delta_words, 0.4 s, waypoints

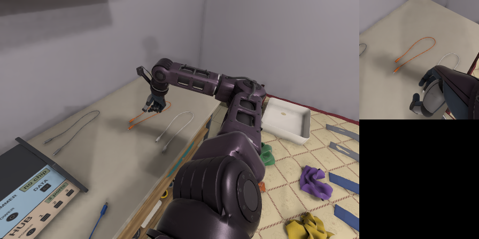R -136 399 443, -57 71 -43, 26 64 72, 10, tips 15 23 91, 14 56 92, 5 36 62, -8 34 55, -18 33 50. Base. Head -65 44. Camera 1366, 0 70 71, 100 0 0

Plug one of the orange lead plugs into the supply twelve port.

R near 1 tipaway 0t500500500i500500500m500500500r500500500l500500500 B497477506
